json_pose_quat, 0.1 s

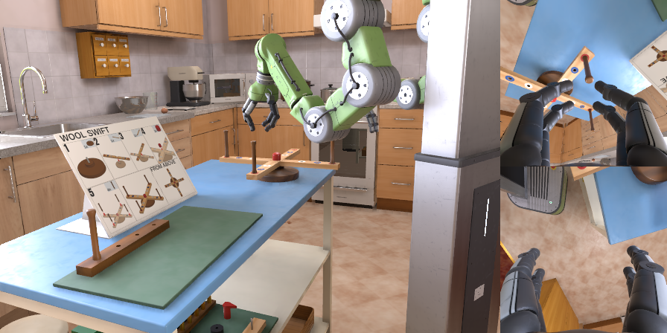R 454 -264 978, 1 3 -100, 97 23 2, 126, tips 18 -74 147, 18 74 147, -18 74 147, -18 -74 147. L 475 190 1032, 34 -5 -94, 37 92 8, 31, tips 18 24 147, 18 -24 146, -18 -23 146, -18 23 146. Base. Camera -626 1009 1209, 80 -56 -22, -58 -81 -3
{"right": {"position": [0.454, -0.264, 0.978], "rotation": [0.004, -0.619, -0.785, -0.016], "gripper": 0.126, "thumb": [0.018, -0.074, 0.147], "index": [0.018, 0.074, 0.147], "middle": [-0.018, 0.074, 0.147], "ring": [-0.018, -0.074, 0.147]}, "left": {"position": [0.475, 0.190, 1.032], "rotation": [0.176, 0.194, 0.965, 0.007], "gripper": 0.031, "thumb": [0.018, 0.024, 0.147], "index": [0.018, -0.024, 0.146], "middle": [-0.018, -0.023, 0.146], "ring": [-0.018, 0.023, 0.146]}, "base": [0.000, 0.000, 0.000]}

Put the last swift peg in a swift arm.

{"right": {"rotation": [0.003, -0.619, -0.785, -0.015]}, "left": {"position": [0.467, 0.245, 1.035], "rotation": [0.172, 0.119, 0.978, 0.025], "gripper": 0.032}}
